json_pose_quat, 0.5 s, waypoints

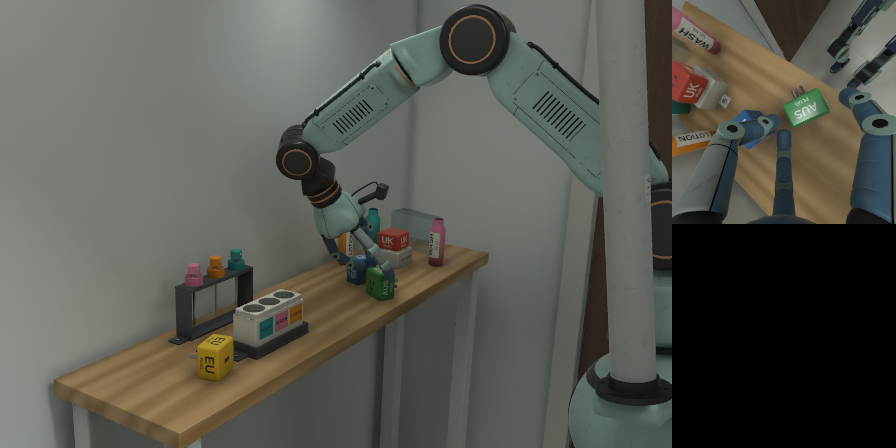R 459 96 63, -15 -54 -83, -30 82 -48, 51, tips 0 -13 146, 64 37 147, -11 7 147. Camera -473 1055 480, 70 -66 -25, -68 -73 3
{"arm": {"position": [0.459, 0.096, 0.063], "rotation": [0.113, 0.126, -0.948, 0.271], "gripper": 0.051, "thumb": [0.000, -0.013, 0.146], "index": [0.064, 0.037, 0.147], "middle": [-0.011, 0.007, 0.147]}}

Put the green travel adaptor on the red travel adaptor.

{"arm": {"position": [0.454, 0.087, 0.033], "rotation": [0.112, 0.130, -0.947, 0.271], "middle": [-0.011, 0.006, 0.147]}}
